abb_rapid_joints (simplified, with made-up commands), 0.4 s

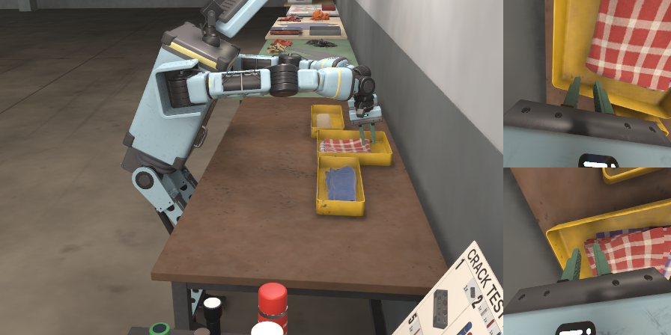R joints 123 4 -117 42 -71 71 125, 699 -108 80, 17 -1 -98, -98 1 -17, 25. L joints 113 -2 -86 31 80 -82 -58, 703 72 81, 17 0 -99, -98 1 -17, 25. Torso joints 417. Base. Camera 491 -1961 701, -11 92 -37, 99 11 -1
T_ROB_R: MoveAbsJ [123.2,4.3,-116.6,41.7,-71.3,70.9,125.5], v10, fine, tool0;
T_ROB_R: g_MoveTo 24.5;
T_ROB_L: MoveAbsJ [113.3,-1.7,-86.4,31.0,80.4,-81.5,-57.6], v10, fine, tool0;
T_ROB_L: g_MoveTo 24.6;
Set_torso [417.2];
Set_base [0.0,0.0,0.0];

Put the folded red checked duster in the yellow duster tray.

T_ROB_R: MoveAbsJ [128.1,7.4,-115.6,47.6,-70.3,74.4,127.5], v150, fine, tool0;
T_ROB_R: g_MoveTo 33.5;
T_ROB_L: MoveAbsJ [117.7,2.8,-88.2,39.4,84.6,-85.3,-53.8], v150, fine, tool0;
T_ROB_L: g_MoveTo 33.6;
